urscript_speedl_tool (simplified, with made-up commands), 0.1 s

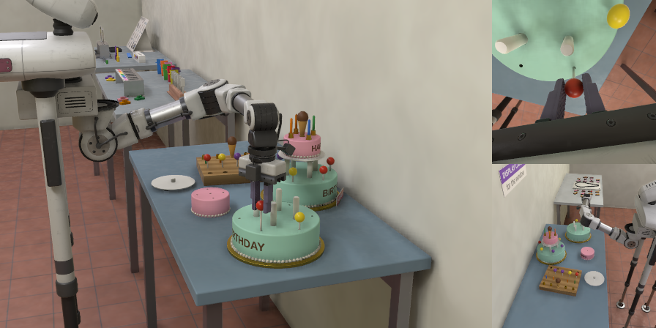R 38 562 1414, -1 100 -2, 77 -1 -63, 24. Base. Camera 709, 0 30 95, 100 0 0

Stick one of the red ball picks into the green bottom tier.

speedl(in_tool([0.002, 0.001, 0.062, 0.00, 0.00, 0.00]), a=5)
rq_move(221)
set_base([0.000, 0.000, 0.00])
